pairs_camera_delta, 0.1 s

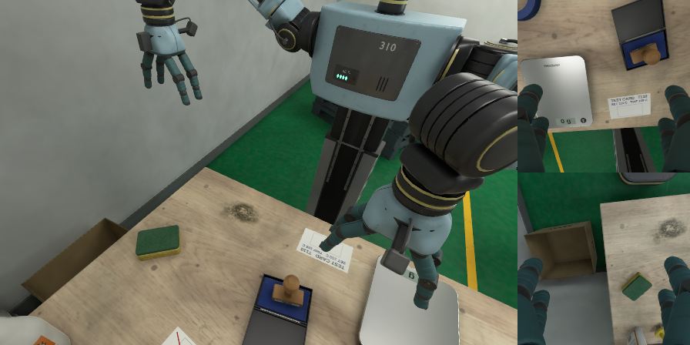R -202 -197 583, -5 75 67, 81 42 -41, 112, tips 19 -66 131, 19 66 131, -19 66 131, -19 -66 131. L 165 125 355, -5 74 67, -81 -42 41, 112, tips 19 66 131, 19 -66 131, -19 -66 131, -19 66 131. Camera 1450, 5 -74 -67

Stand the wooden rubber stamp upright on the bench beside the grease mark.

R: position x=+0 y=+0 z=+0 thumb thumb_x=+0 thumb_y=+1 thumb_z=+0 index index_x=+0 index_y=-1 index_z=+0 middle middle_x=+0 middle_y=-1 middle_z=+0 ring ring_x=+0 ring_y=+1 ring_z=+0 | L: position x=+1 y=-1 z=+0
